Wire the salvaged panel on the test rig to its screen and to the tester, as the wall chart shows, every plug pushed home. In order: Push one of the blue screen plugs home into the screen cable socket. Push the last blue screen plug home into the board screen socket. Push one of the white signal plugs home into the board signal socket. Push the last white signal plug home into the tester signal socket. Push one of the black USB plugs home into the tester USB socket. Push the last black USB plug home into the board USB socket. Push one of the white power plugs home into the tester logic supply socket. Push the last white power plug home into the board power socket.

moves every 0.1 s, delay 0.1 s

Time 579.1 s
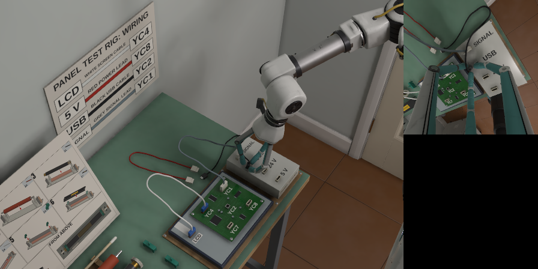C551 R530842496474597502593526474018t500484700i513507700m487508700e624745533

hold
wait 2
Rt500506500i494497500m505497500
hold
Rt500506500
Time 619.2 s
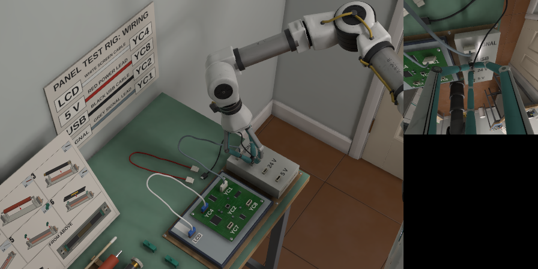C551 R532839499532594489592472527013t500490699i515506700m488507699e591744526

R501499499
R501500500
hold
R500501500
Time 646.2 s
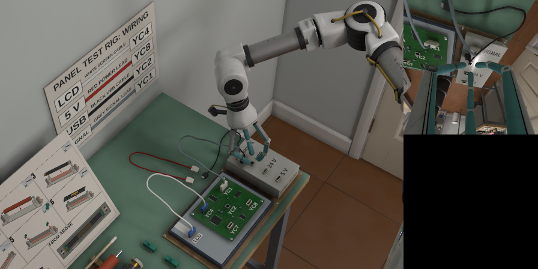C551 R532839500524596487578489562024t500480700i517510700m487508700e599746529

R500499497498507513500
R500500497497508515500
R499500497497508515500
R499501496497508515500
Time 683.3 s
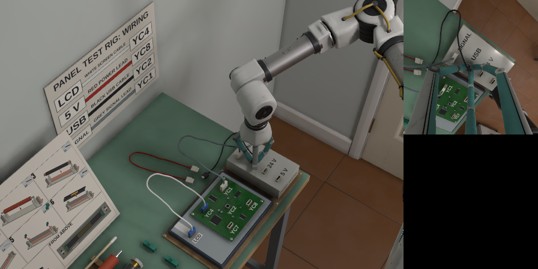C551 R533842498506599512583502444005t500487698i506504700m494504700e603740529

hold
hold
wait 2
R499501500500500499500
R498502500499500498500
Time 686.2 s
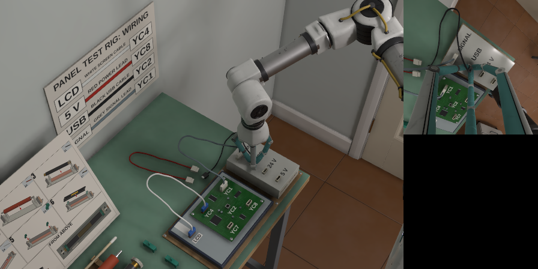C551 R533843499509599510581499441006t500489697i506506700m494506701e601741529

Ri498490497m502490496
Ri498485496m502485495
Ri497480495m503480494
Ri497477494m503476494
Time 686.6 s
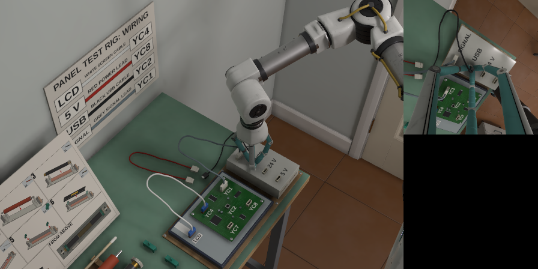C551 R532843499509599510579499439006t500491697i506507700m494508699e601740529

hold
hold
Ri499500501m500500502
Ri498501502m500501503
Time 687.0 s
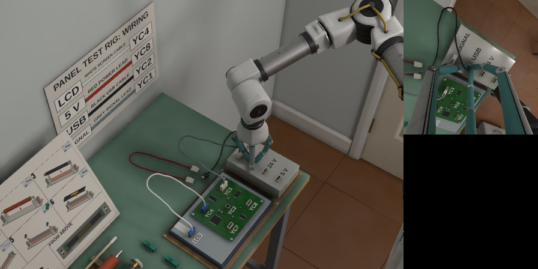C551 R533843499509599510579499439006t500486698i506502699m494503698e601740529

Ri497501502m500500503
Ri497494500m501493501
Ri497487497m502487498
Ri497480494m503481494
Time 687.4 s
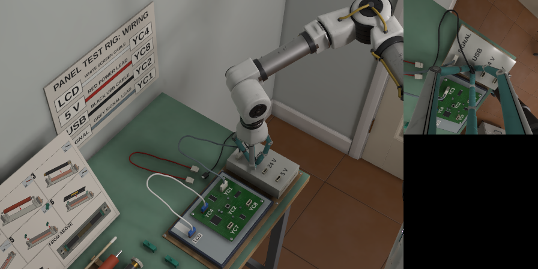C551 R532843499509599510579499439007t500493696i505510702m493509703e601740529

hold
Ri500494498m501495497
Ri500491497m502493496
Ri500488496m503490495
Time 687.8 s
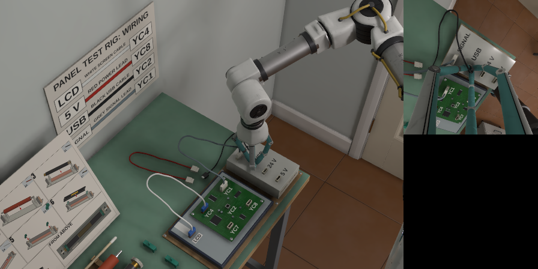C551 R533843499509599510579499439007t500491696i506508701m493508701e601740529

R501501499499500499500i500482494m504484493
R501501499497500495500i499478494m504480493
R499502500493500490500i498475494m504476493
R498502501492500488500i497475495m504476495
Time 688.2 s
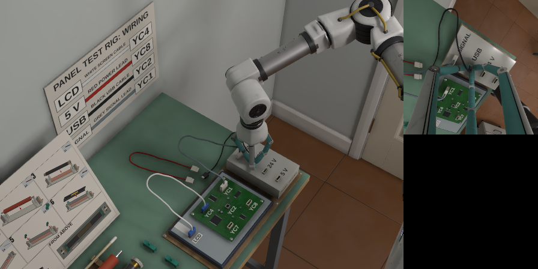C551 R533843499511599508579497439006t500487698i507503698m495504697e599741528

R497503501492500490500
R498504502495500493500i499503502m499502503
R498506502i498506502m499505503
R499508502i497507503m498506504
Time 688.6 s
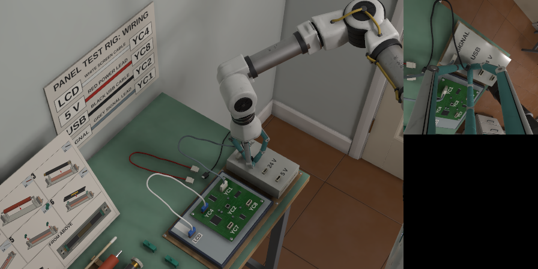C551 R532843499521598501578484440006t500487698i506504699m495505700e596742527

R501508500i496500501m499499502
R502507499i496491499m500490499
R503507498i497483496m502483495
Ri498476493m502478493
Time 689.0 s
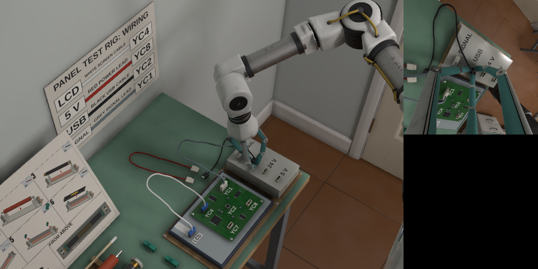C551 R532844500521598501578483440007t500495695i505511702m492510703e595743527

R503507498i500492497m504494497
R504505498500500501500i500486495m509506498
R504503497502500502500i499480494m507510500
R505501497503499504500i496474492m509512500
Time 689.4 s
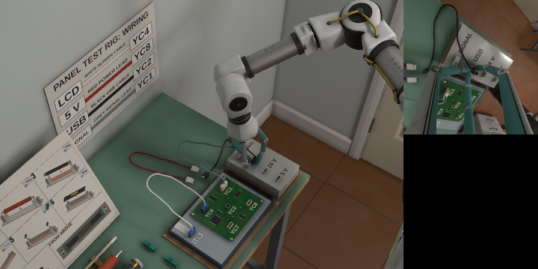C551 R531844500521598501578484440004t500497694i508510700m491499699e596743527

R505500497503499504500i491472491m512514499
R505500497502499503500i481481491m515515498
R506500497501500501500i475500494m517514497
hold
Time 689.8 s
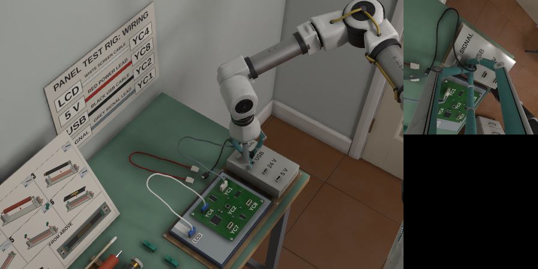C551 R531844500516599504579490440010t500498694i514485697m493509701e598742528

Ri491519502m496489500
Ri493520502
Ri494521502
Ri487517498m486485501
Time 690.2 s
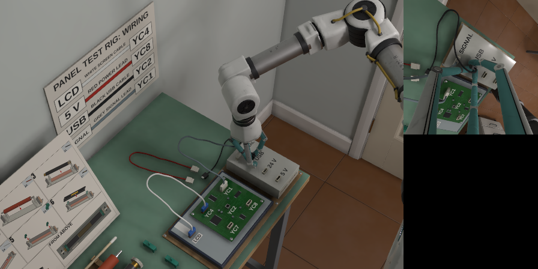C551 R532844500516599504579490440005t500496695i512504701m500510699e598742528

Ri482511496m484485501
R502501498i491499498m485484501
Ri501489500m487483501
hold
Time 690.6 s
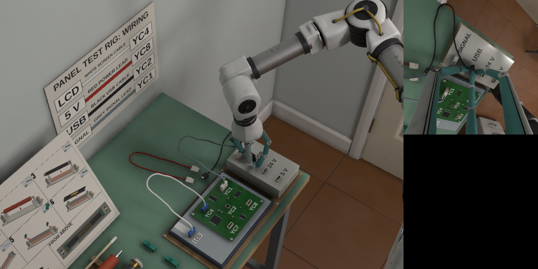C551 R532844499516599504579490440008t500493696i499515699m494506699e598742528

hold
Ri504493500m510510500
Ri506488499m517515498
Ri509483499m517515498
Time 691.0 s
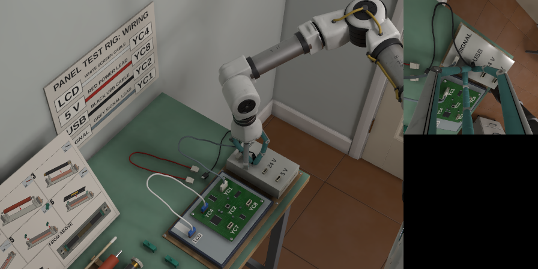C551 R532844500516599504579490439004t500495696i503508700m489498700e598742528

Ri509481498m514511497
R502499498i507480498m516511496
R503497498i500488498m517508495
R505491496502500502500
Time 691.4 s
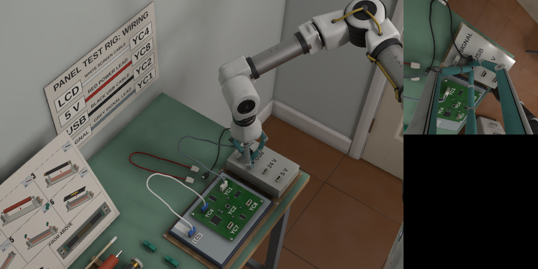C551 R531844499516599504579490439007t500497695i512490698m497509699e598742528

R505486494505500506500i494515502m491491502
R505481491508500511500
R504481491508500511500e515486502
R503487493506500508500e511488501
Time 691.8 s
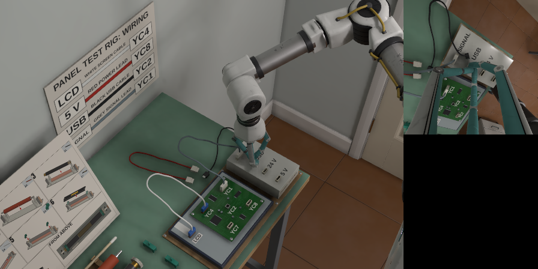C551 R532840498509599510579499439001t500502693i509499700m502509698e602739529

Re505494500
hold
hold
hold
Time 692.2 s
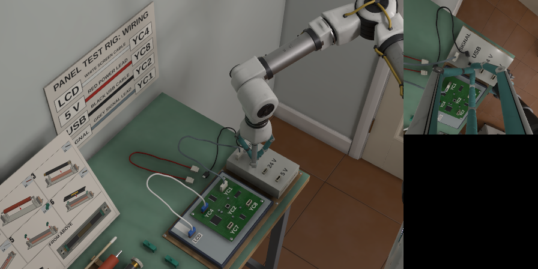C551 R532838498504599514579505439001t500503693i509501700m495508700e603737529

hold
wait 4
R501498501499497502500
R501498503497494505500
R501497507495490508500
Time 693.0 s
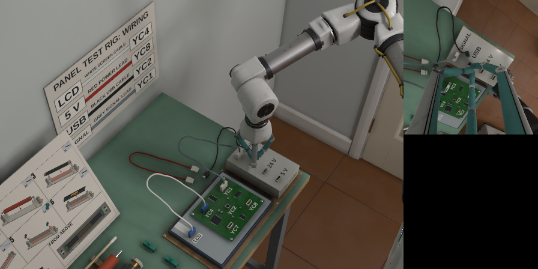C551 R532838498502599513580506441001t500503693i509501700m495508700e604737529

R502497509493487511500
R502497511492484513500
R502498512492483514500
R501498513492483514500
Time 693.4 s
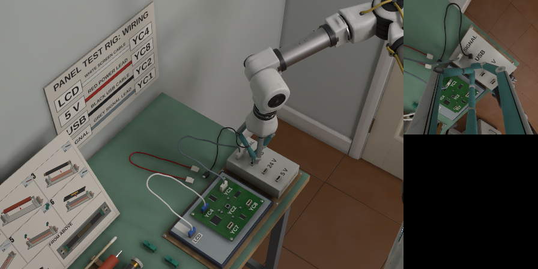C551 R532837501489599504588512453001t500503693i509501700m495508700e618741532

R501498512491483514500
R501498512491482514500
R501498513491482514500
R501498513492482514500
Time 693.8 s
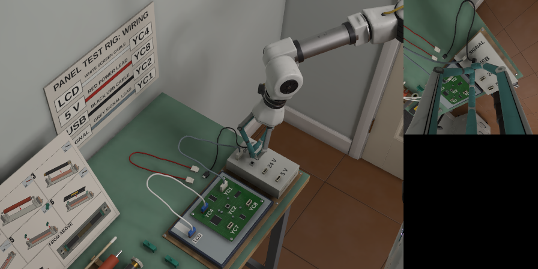C551 R531837504475596491593522469001t500503693i509501700m494508700e633747533

R501498513492483514500
R501498513491483514500
R500498513491483514500
R500498512493485512500
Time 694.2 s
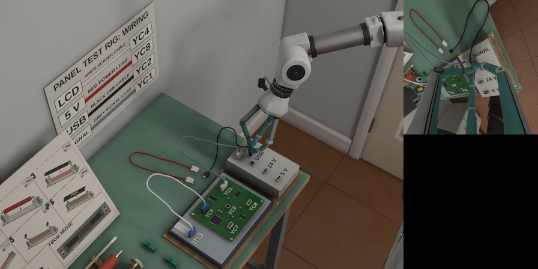C551 R531836507464590477593533484001t500503693i509501700m494508700e644751532

R500499510495489510500
R500499505497493507500
hold
hold
